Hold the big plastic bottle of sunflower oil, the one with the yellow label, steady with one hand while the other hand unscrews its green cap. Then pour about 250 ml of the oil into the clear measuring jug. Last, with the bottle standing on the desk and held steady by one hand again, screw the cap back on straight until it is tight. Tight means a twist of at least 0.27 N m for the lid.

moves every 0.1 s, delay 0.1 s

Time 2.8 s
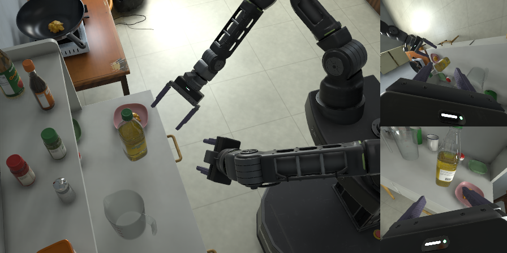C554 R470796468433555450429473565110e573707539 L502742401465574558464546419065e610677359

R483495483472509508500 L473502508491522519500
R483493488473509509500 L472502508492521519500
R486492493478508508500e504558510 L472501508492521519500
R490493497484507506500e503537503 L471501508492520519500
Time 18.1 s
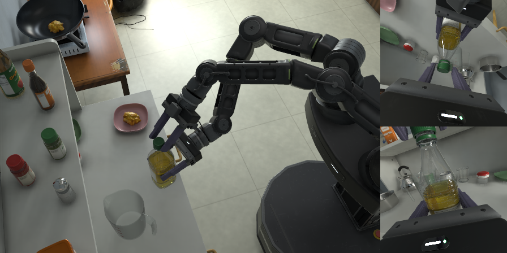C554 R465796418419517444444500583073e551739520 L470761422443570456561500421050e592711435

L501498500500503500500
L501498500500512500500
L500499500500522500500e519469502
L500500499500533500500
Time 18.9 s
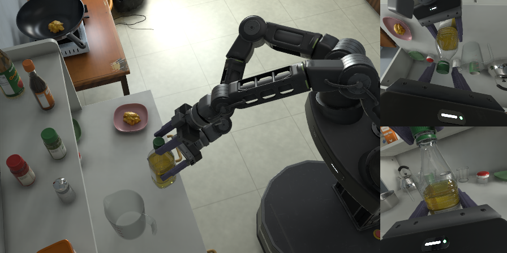C554 R465796418419517444444500583073e551738520 L470763422429570503496500400050e597683408

L501494502501538500500
L501495502501539500500
L500495500501542500500
L501497498502539500500
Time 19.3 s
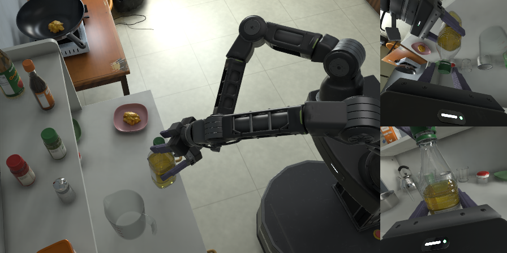C554 R465796418419517444444500583073e551738520 L470762424439570536448499414050e591686384

L502498497502530501500
L502499498501519500460
L502500499501508500460
L502500499501502500460
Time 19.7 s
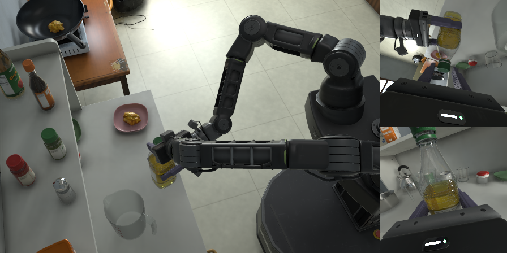C554 R465796418419517445444500583073e551738520 L470761424462570561415500447050e581704375

L502500499500500500460
L501500499500500500462
hold
L500500499500496500500
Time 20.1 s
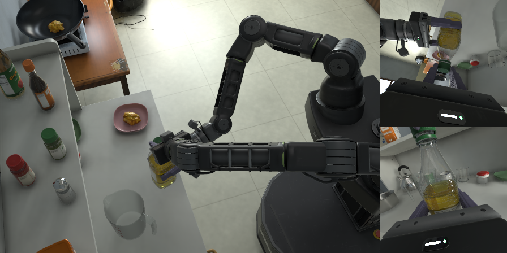C554 R465796418419517445444500583073e551738520 L471761424462569561415500448035e580705375

L500500499500488500500
L500500499500479500500
L500500499499470500500
L500501499499465500500
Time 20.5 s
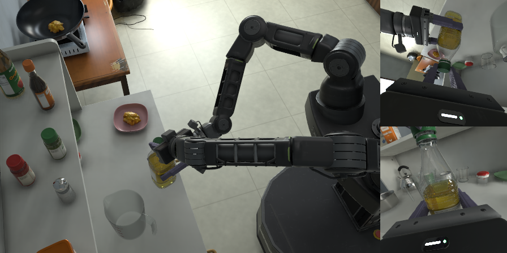C554 R465796418419517445444500583073e551738520 L470761424452569554425500433035e585696374

L501501498500464500500
L501502497500465499500
L500502497500465499500
L500502496500464499500
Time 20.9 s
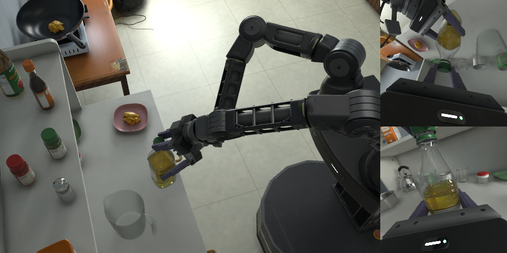C554 R465796418418517445444500583073e551739520 L470761423432570522470500405035e594682395

L500501496500464499500e512533590
L501500496499463500500e506549577
L501499497499463500500e496558554
L501498498499467500500
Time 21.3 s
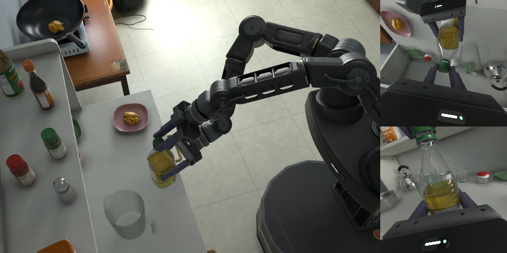C554 R465796418419517445444500583073e551738520 L470761422432570478531501405035e599700435

L502499500499475501500
L503500500499483501500
L503497501
L502495500
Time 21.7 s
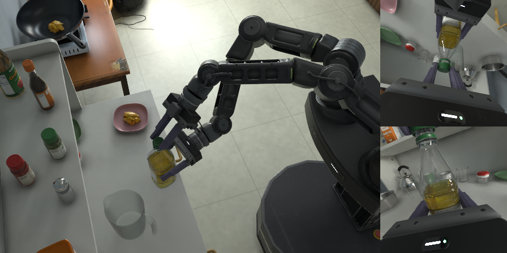C554 R465796418419517445444500583073e551738520 L470760421442569456560500420035e593712437

hold
hold
hold
L502491500
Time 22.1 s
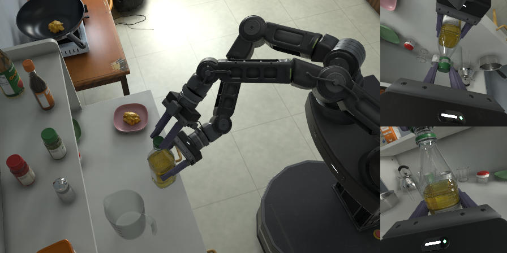C554 R465796418419517444444500583072e551738520 L470759422443569456561500421035e593712437

L503481499
L506470498
L509464498
L512462498
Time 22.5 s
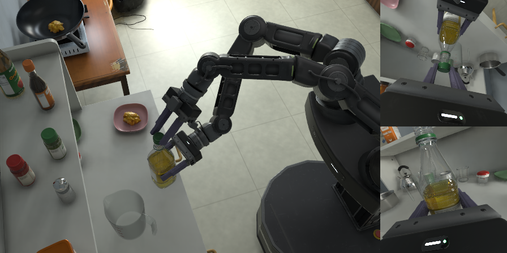C554 R465796418419517444444500583072e551738520 L472750421443569456561500421035e595706435

R500498499 L515462497
R500494499 L519463495
R501488499 L520466495
R501479499 L518473496
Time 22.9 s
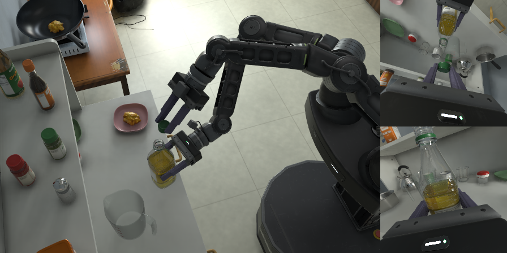C554 R465796418419518445444500583072e551738520 L477735420443569457561500420035e599699435

R501474499e501479501 L514480497
R501477499e500480498 L508489498
R501482499e501487500
R501489500e501495501
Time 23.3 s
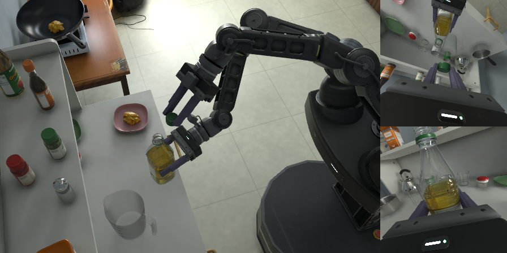C554 R465787418419518445444500583072e551729521 L482727419443569456561500421035e604693436

Re500498500 Le497504501
hold
hold
R496493498501500501500 L503499499
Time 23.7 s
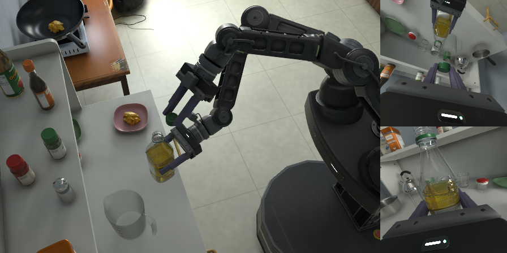C554 R465786418419517445444500583072e551729521 L482727419443569456561500421035e604694436

R490489497503501502500
R484487496508503505500
R480487496514505508500
R478488495517505510500
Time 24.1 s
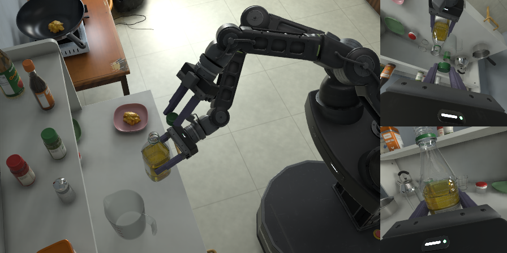C554 R460783417417517447446493584072e550726517 L483727419443569456561500421035e604694436

R478489496517505510500
R479490497517505510500
R481491497518506510500
R481492497519506509500
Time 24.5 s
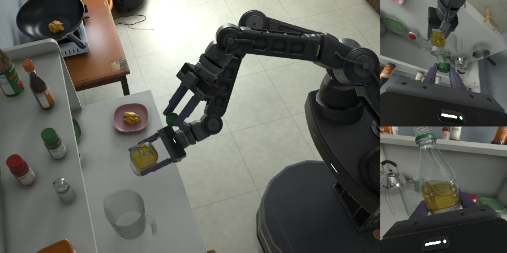C554 R450779415411516458455464582073e546720505 L482727419443569456561500421035e604694436

R481493496519505509500
R481494497519505509500
R482495498519506508500
R483495497519506507500
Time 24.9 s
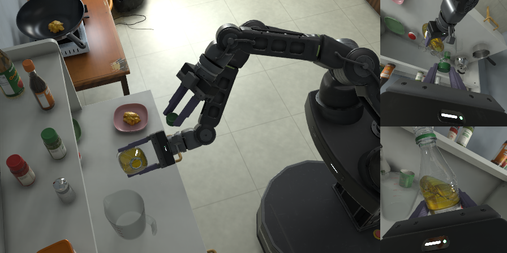C554 R441777414405513470469437571073e544719492 L483727419443569456561500421035e604694436

R483495497519506507500
R483497498519505507500
R485498498518505506500
R489499499514504505500
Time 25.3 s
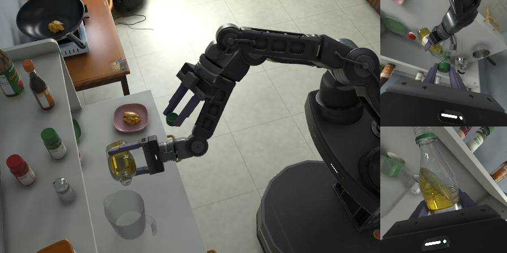C554 R432776412402509483484414549073e544722477 L483727419443569456561500421035e605694436

R493500499509503503500
R497499501505501502500
hold
R502497500501500500500
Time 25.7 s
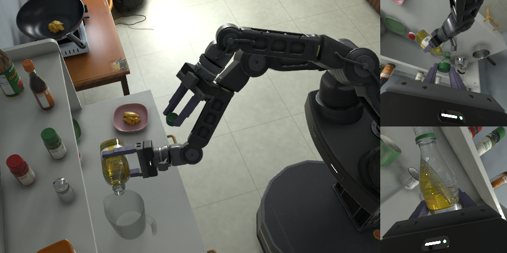C554 R429776412401507487489409539073e544725474 L482727419443569456561500421035e605694436

hold
hold
R501498500
hold
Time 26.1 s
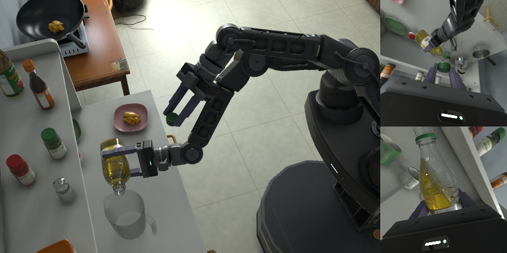C554 R429776412401507487488409539073e544724473 L483727419443569456561500421035e605694436

hold
hold
R501496501504500501500
R501494502507500502500
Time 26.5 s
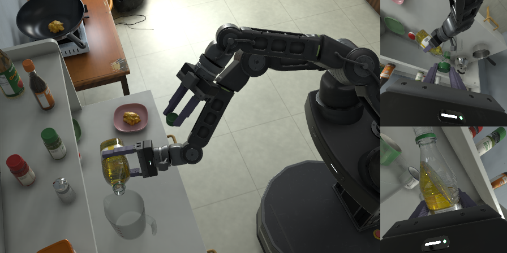C554 R429776412401507487488408538073e544724473 L482727419443569456561500421035e605694436

R501493502509500503500
R500492503512500504500
R500492503513500504500
R501492501512500504500
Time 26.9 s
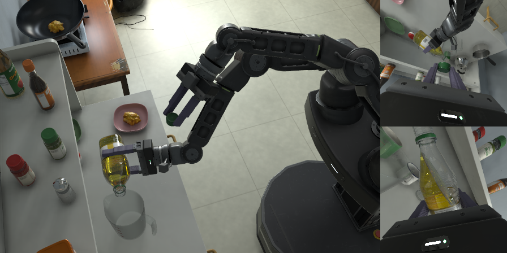C554 R428774414401504488493403524073e544723472 L482727419443569456561500421035e605694436

R502492500512500504500
R501492500512500503500
R501493499510500503500
R502495500508500502500
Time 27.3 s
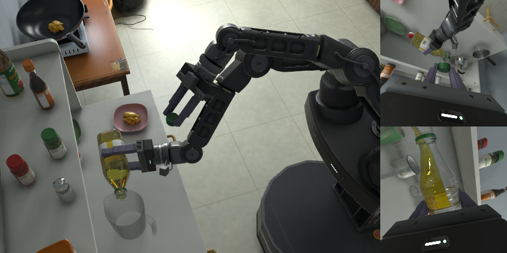C554 R428772414401501489498400506073e545722470 L483727419443569456561500421035e605694436

R502497500504500501500
hold
R501497499
hold
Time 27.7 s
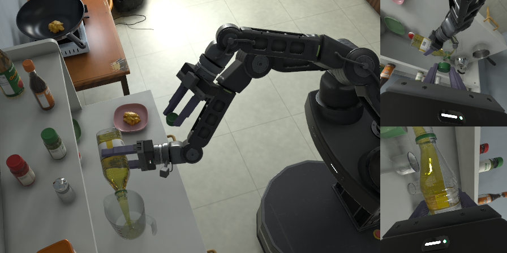C554 R428772414401500489499400501073e545721470 L483727419443569456561500421035e605694436

hold
hold
hold
hold
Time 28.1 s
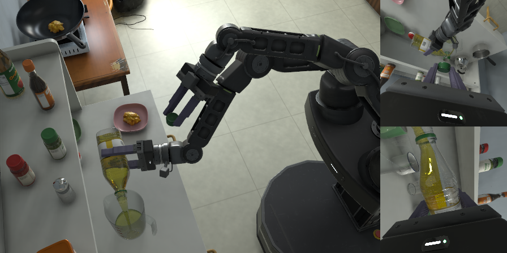C554 R428771414401500489499400501073e545721470 L483727419443569456561500421035e605694436

hold
hold
hold
hold
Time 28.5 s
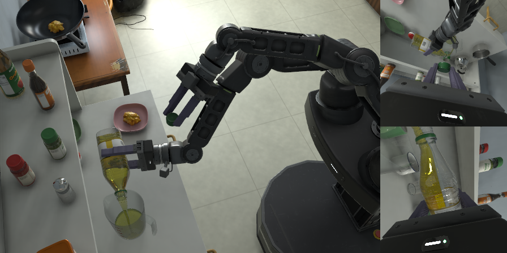C554 R428771414401500489499400501073e545721470 L483727419443569456561500421035e604694436

hold
hold
hold
hold
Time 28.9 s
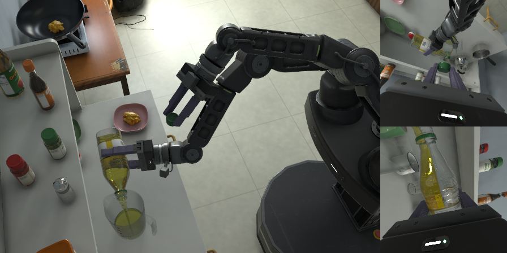C554 R428771414401500489499400501073e545721470 L483727419443569456561500421035e604694436

hold
hold
hold
hold
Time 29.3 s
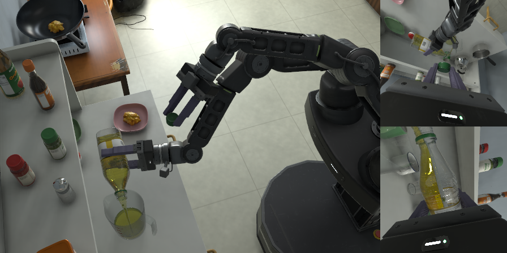C554 R428771414401500489499400501073e545721470 L483727419443569456561500421035e604694436

hold
hold
hold
hold
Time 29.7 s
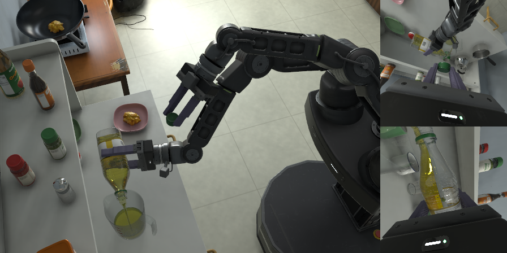C554 R428771414401500489499400501073e545721470 L483727419443569456561500421035e604694436

hold
hold
hold
hold
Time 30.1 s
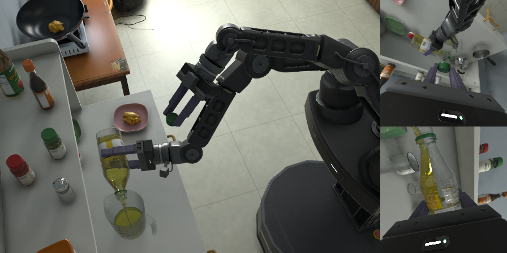C554 R428771414401500489499400501073e545721470 L483727419443569456561500421035e604694436

hold
hold
R502499500497500500500
R502501500494500499500
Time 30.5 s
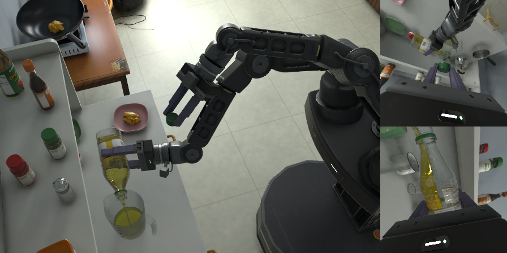C554 R428771414401500489499400501073e545721470 L483727419443569456561500421035e604694436

R501502499490500497500
R501503499487500496500
R502504498486500496500
R503505496486500496500
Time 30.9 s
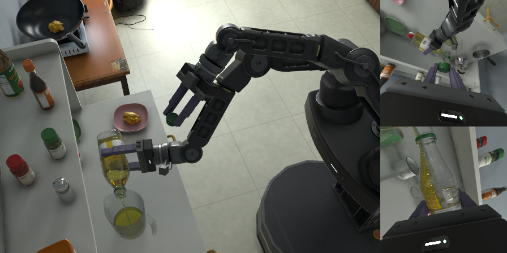C554 R428773414401503489495401516073e544722472 L483727419443569456561500421035e604694436

R502504496486500496500
R504503496485500496500
R510499498484498495500
R517497501482496495500
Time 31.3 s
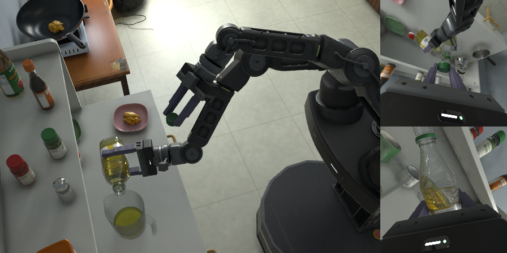C554 R430776412401508487487410541073e544723476 L482727419443569456561500421035e604694436

R520496503481494494500
R520498503481494494500
R520500502481494493500
R521502502481494493500
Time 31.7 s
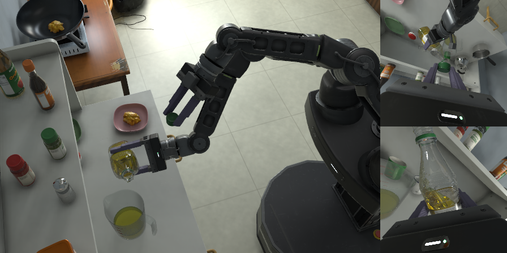C554 R438776414404512476475428564073e544719488 L483727419443569456561500421035e604694436

R522503502482494493500
R522503502482495492500
R522505502482495491500
R523507503482494491500
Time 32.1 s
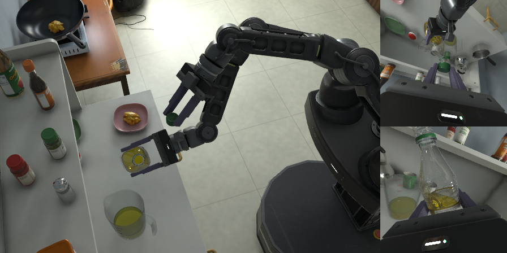C554 R447778415408516464461453579073e546719501 L483727419443569456561500421035e604694436

R524509503482494491500
R524511503482494491500 L501499499
R525515503483494491500e506520525 L499503500
R525520504485495491500 L496509500
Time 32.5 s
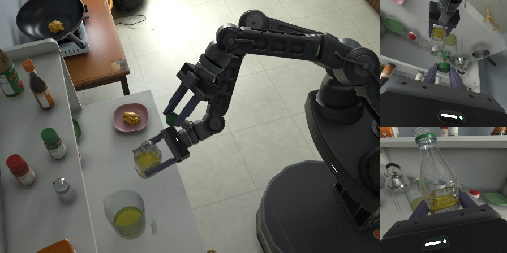C554 R457784417415517451448483584072e548726514 L482727419443569456561500421035e604694436

R521523503489497493500 L492516501
R516523502494498496500 L488522502
R509519501 L487527501
R504512501 L487528502
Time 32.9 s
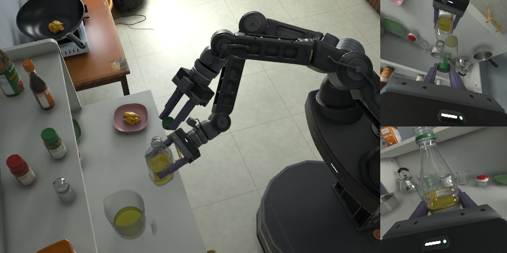C554 R465794418418518445444500583072e550735519 L477735420443569456561500421035e599700436

R502504500 L488529502
R502500499 L489530502
L492528502
L495526501
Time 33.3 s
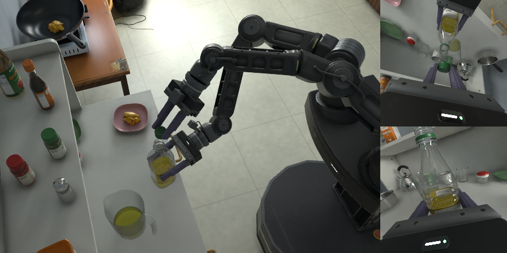C554 R465796418418517445444500583072e550737519 L472747421443569456561500421035e594706435

L498519500
L500513499
L501505499
hold
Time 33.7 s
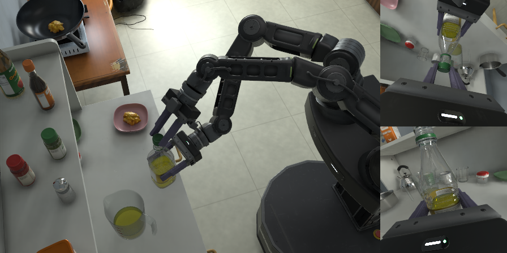C554 R465796418418517445444500583072e550737519 L470757422443569456561500421035e593710436

hold
hold
hold
hold
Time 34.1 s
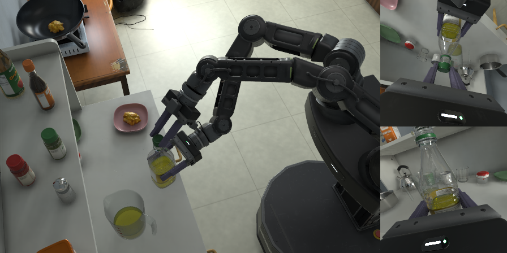C554 R465796418418517445444500583072e550737519 L470757422443569456561500421035e593710436

hold
hold
hold
hold
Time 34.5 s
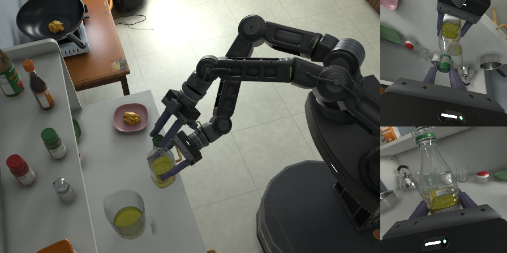C554 R465796418418517445444500583072e550737519 L470757422443569456561500421035e593710436

hold
hold
hold
hold
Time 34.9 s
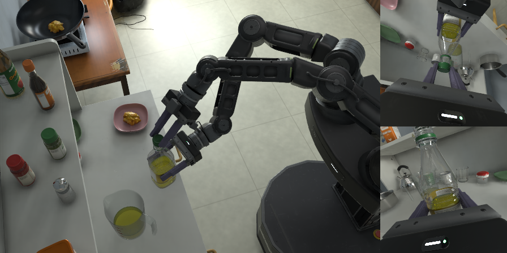C554 R465796418418517445444500583072e550737519 L470757422443569456561500421035e593710436

hold
hold
hold
hold
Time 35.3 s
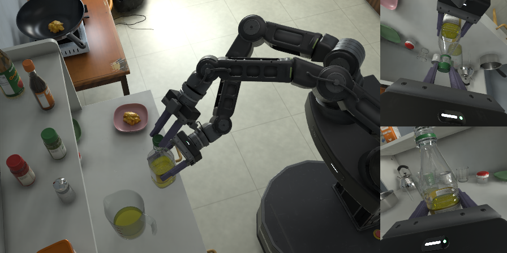C554 R465796418418517445444500583072e550737519 L470757422443569456561500421035e593710436

hold
hold
hold
hold
